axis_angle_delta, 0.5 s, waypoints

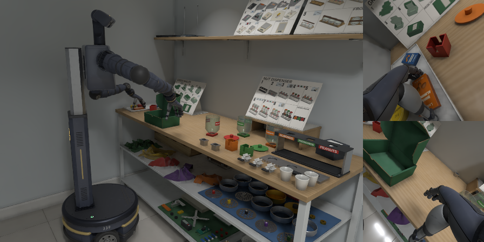R 447 -252 908, -8 11 -99, 83 56 0, 96, tips 15 -12 123, 21 106 124, 4 106 126, -12 107 122, -28 103 103. L 424 530 802, 0 -1 -100, -99 -15 0, 96, tips 15 12 123, 21 -105 124, 4 -106 126, -13 -107 122, -27 -103 103. Base. Camera -178 -1884 1354, 38 89 -26, 92 -39 2

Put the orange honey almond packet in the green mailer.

right position: 0.1 0.0 -0.1; rotation: -0.61 -0.70 0.37 0.7; thumb: 0.0 0.0 0.0; index: 0.0 0.0 0.0; middle: 0.0 0.0 0.0; ring: 0.0 0.0 0.0; little: 0.0 0.2 -0.1
left position: 0.0 0.0 0.0; gripper: 7.3; thumb: 0.0 -1.7 0.3; index: 0.0 1.1 0.2; middle: -0.1 0.9 0.0; ring: 0.0 1.1 0.0; little: 0.0 0.8 0.4
base: 0.0 0.0 0.0
